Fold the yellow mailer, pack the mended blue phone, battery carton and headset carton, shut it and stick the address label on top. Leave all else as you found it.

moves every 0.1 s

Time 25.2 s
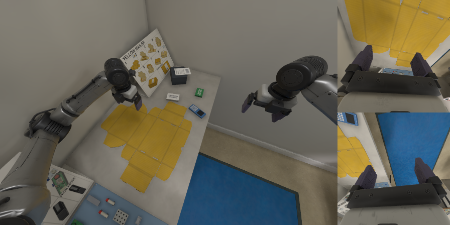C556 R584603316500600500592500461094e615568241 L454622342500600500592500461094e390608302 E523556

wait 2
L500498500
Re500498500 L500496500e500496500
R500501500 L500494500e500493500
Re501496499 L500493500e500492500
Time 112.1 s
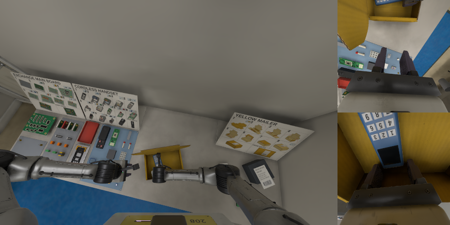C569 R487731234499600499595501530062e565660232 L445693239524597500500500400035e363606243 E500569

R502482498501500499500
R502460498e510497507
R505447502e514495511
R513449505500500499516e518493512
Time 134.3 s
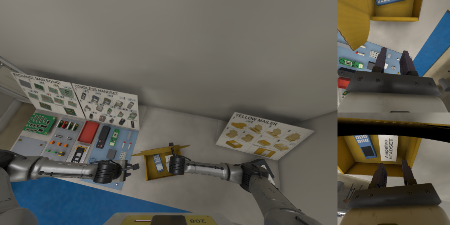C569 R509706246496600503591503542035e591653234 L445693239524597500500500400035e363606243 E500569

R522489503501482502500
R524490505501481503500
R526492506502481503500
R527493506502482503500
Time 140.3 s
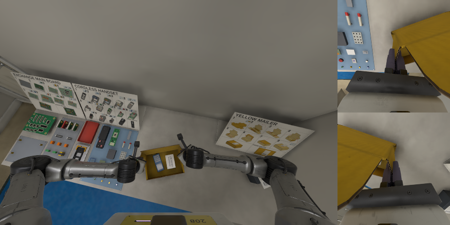C569 R520692261486597520581500558002e608642240 L460692251507597524596500472002e377629240 E500569

R495500496500520500500 L507500498500480500500
R494500497500519500500 L506500499500481500500e511512498
R494500497500519500500 L506501500500481500500
R494500497500519500500 L506500500500481500500
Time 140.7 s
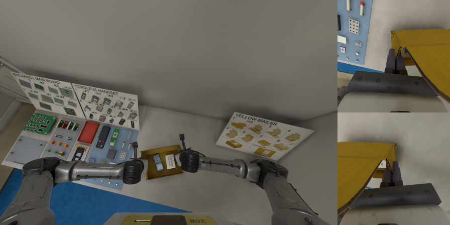C569 R518692260492597523594500533002e603647236 L463692251500597524600500499002e381634239 E500569

R494500498500519500500 L507500500500480500500
R493500499500520500500 L507500501500480500500
R494501498501518500500 L506501501501482500500
R497503494507512502500 L504503496507489501500
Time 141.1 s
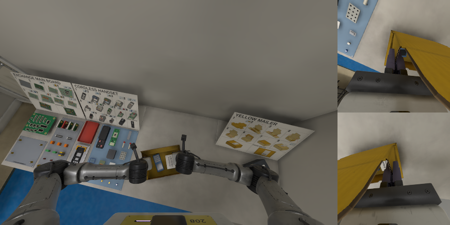C569 R515692259498597526600500508002e597652231 L466692251493597525597500525002e387640236 E500569

R500506489513504503500 L503506489513496502500e508510489
R503508485516501503500 L503508485516499503500
R503509485516500503500e510499482 L503509485516500503500
R503509486516499502500 L502509486516501503500
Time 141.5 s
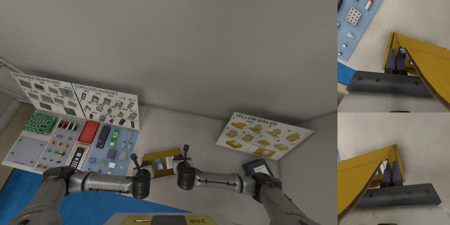C569 R516695254495588547600503507002e599652223 L467695246489588546596498526002e390645230 E500569

R503510487516499502500 L502510487516501503500
R503511488516499502500 L501511487516501503500
R503511488516498502500 L501512488516502503500
R503512490516497501500 L501512489516502504500e511509492
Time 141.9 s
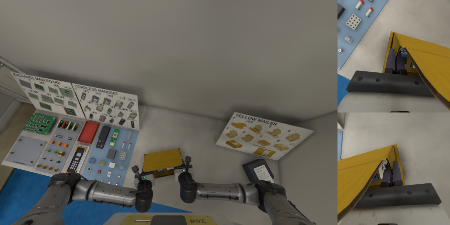C569 R517699249491574567599503510002e602652216 L467699241487574566597496523002e394649224 E500569

R503512491516497501500 L500513490516503504500e511509492
R503513492516497501500 L500513491516503505500e510509485
R503513492516497500500 L499514492515504506500e509508478
R503514493517496499500 L499514492515504507500e509508476
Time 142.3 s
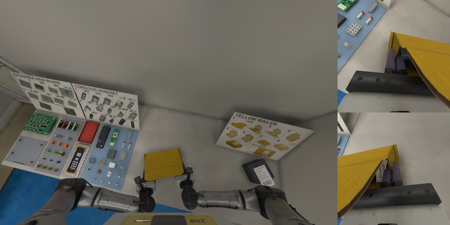C569 R518704246486555582599501516002e602653211 L467704237486555582598499518002e398652219 E500569

R503513494516496498500 L499514493514504507520e508507477
R502509496510497499500 L499509495509503504500e505505485
hold
hold
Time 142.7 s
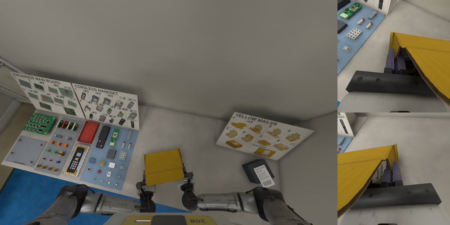C569 R519707245484545588598498519002e601653209 L467707236486545588599502515008e400654212 E500569

hold
hold
L501499498
L502492487498501500500e496499484
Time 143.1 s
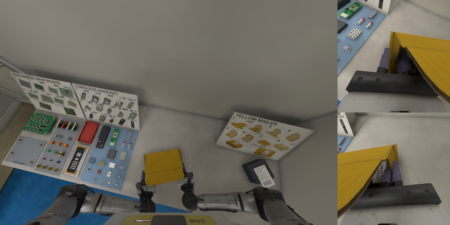C569 R519707245484545588598498519002e601653209 L467707235486545588599502514022e400654212 E500569

L501486475495502500500e490496469
L492485474490503501500e479489470
L483489483486505501478e471483486
L479494493484506500500
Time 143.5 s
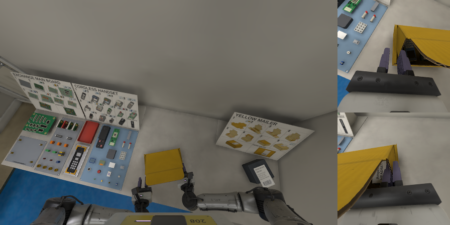C569 R519707245484545588598498519002e601653210 L463701226490559580600505508022e392650203 E500569

L479499498483507500500
L480503504482507500500
L479504510482506501500
L480505515483506501500
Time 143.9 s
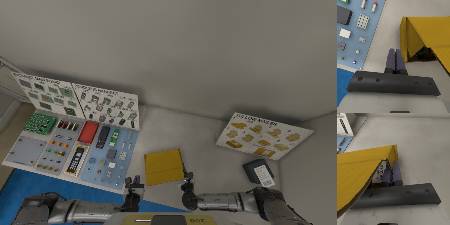C569 R519707245484545588598498519002e601653209 L455703229497577564600506498000e381642207 E500569

L481505518483506500500
L485505520482507500500e482479527
L489504520482507500500e486481529
L495504521483506500500
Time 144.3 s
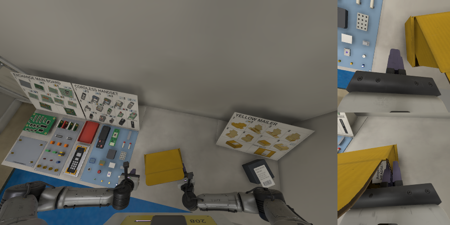C569 R519707245484545588598498519002e601653209 L449705237502590543599504487000e373633217 E500569

L498504522483506500500
L501504524482506500500
L503504525482507501500
L505505524482507501500
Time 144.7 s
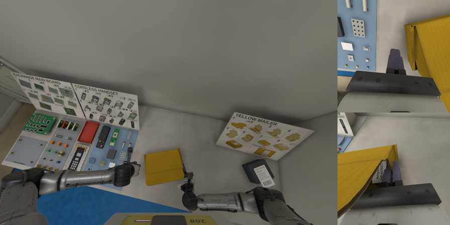C569 R519707245484545588598498519002e601653209 L450706246504598519597501477000e372630229 E500569

L507505521482506500500
L509505516482506500500
L512506511482506500500e516501530
L516507507482506500500
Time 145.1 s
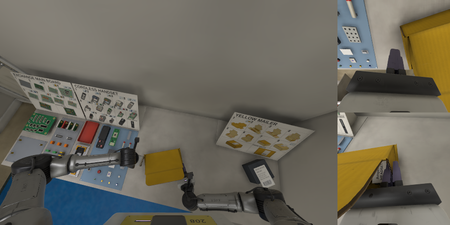C569 R519707245484545588598498519002e601653209 L454709253504600493595494469000e377629241 E500569

L519509504484506500500
L514514501489504500500
L506517500494502501500
L500513499
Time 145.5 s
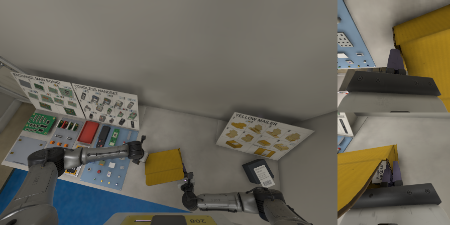C569 R519707245484545588598498519002e601653209 L459714253503598479593490465000e385633247 E500569

L500506499
L499505499
L499505499500500500500
hold
hold
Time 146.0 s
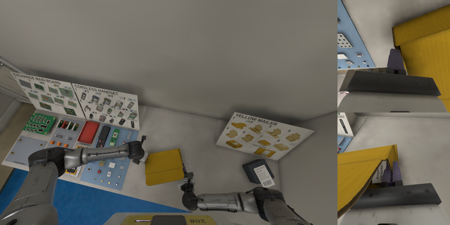C569 R519707245484545588598498519002e601653209 L459714253504598480593489465000e385633247 E500569

R500494503491500498500
R499488506485500497520e508495509
R499490505487500498500
hold
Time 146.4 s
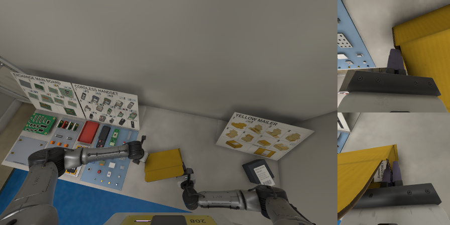C569 R519704246485557581598498519002e603652212 L459714253504598480593489465000e385633247 E500569

hold
hold
R501499500
R501498497500500499518
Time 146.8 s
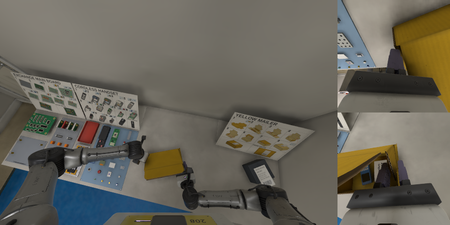C569 R519704246485558580598498519022e603652212 L459714253504598479593489465000e385633247 E500569

R503490486500498498500
R505482474501495497500
R504482471503490495500
R501486476504486493500e511493499
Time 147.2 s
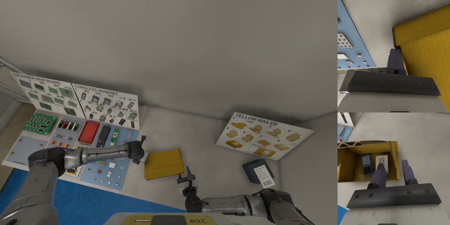C569 R520698238482557580596493526040e607650208 L459714253504598479593489465000e385633247 E500569

R500489482504484491500e509494505
R499490484504484491500
R497490485505484491500
R496488488505483491500
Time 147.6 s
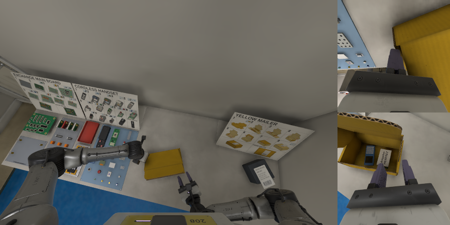C569 R519694231471555578586480546040e610648210 L459714253504598479593489465000e385633247 E500569

R494486491504483491500
R493486492504484491500
R489485491504484491500e500499511
R488484492505484491500
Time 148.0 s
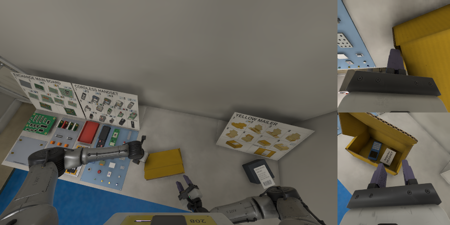C569 R516688227460555573570466563040e612647213 L459714253504598479593489465000e385633247 E500569

R487483493504483491500
R487484493504483491500
R487485495504484491500
R487486496504484491500
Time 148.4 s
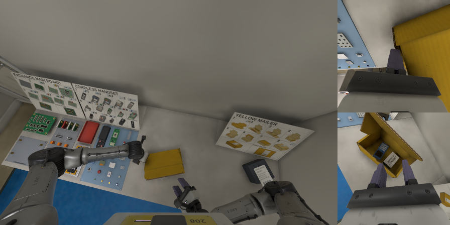C569 R510681225451557566548454575040e611647217 L459714253504598479593489465000e385633247 E500569

R487486497504484491500e493501518
R487487499505483492500e492501521
R486487501505484492500e490501522
R486488503504484491500e489501523
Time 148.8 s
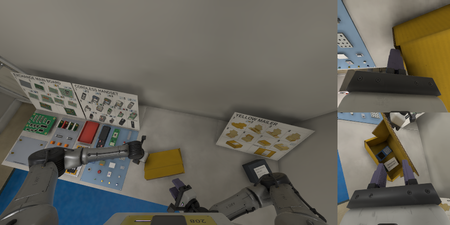C569 R505676224444559558523444580040e608647225 L459714253504598479593489465000e385633247 E500569

R486488505504484491500e487501526
R486490507504483491500e486500528
R486490507504484491500e484499529
R487491507503486492500
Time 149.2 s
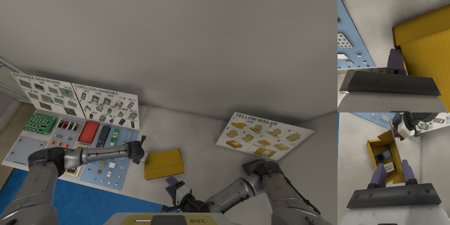C569 R499671227440564548497438579040e602647236 L459714253504598479593489465000e385633247 E500569

R491494505502491495500
R496497503501496498500
hold
hold
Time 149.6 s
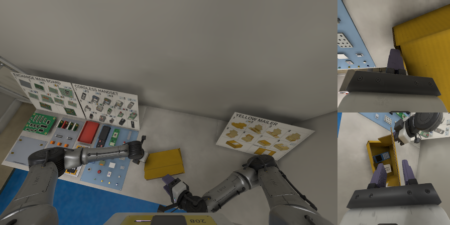C569 R496670228439566544487437577040e599647241 L459714253504598479593489465000e385633247 E500569

R500500500500500500500
hold
R500500501
R497503506499500499500
R492506512498499499490
R488509514497499500500
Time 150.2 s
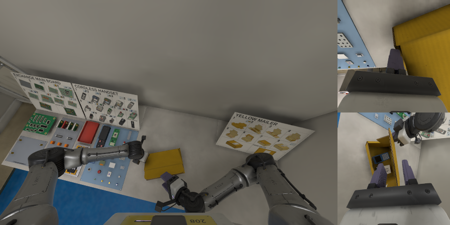C569 R494671231439567542486438578040e598646243 L459714253504598479593489465000e385633247 E500569

R488512513498500500500
R488514509
R489514507
R493509504
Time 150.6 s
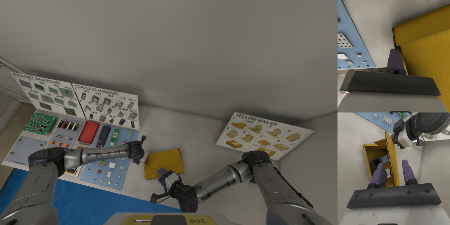C569 R489677235439567542487439578040e594647246 L459714253504598479593489465000e385633247 E500569

hold
hold
R501500499500500500470
hold
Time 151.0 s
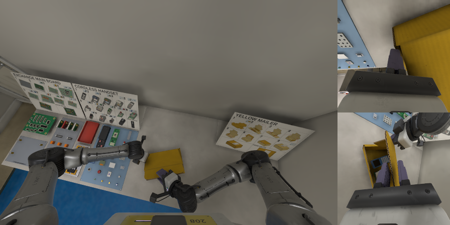C569 R489677235439567542487439578017e593647246 L459714253504598479593489465000e385633247 E500569

hold
hold
hold
hold
R500500500502500500500
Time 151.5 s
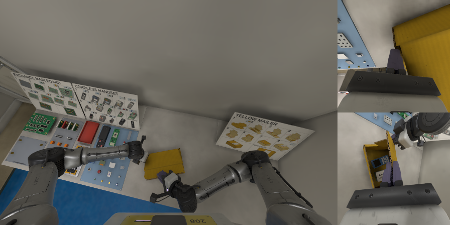C569 R489677235439568541486440579002e593647246 L459714253504598479593489465000e385633247 E500569

R501502498508500501500e499502496
R501504495516500503500
R501506494520500503500
R501506494520500503500
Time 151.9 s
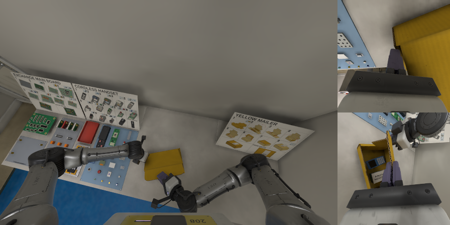C569 R489679234437557553489426566002e593649241 L459714253504598479593489465000e385633247 E500569

R501507495521500504500e498507486
R501507496521500504500e496506489
R501508497521500504500e495506490
R501508497521500503500e494506491
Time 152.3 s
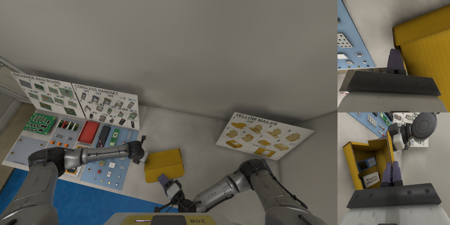C569 R489681232434536566493410542002e592652236 L459714253504598480593489465000e385633247 E500569

R501508498521500503500e492506492
R501508498521500504500e490506494
R501509499521500504500e489506495
R500509499520500503500e488506496
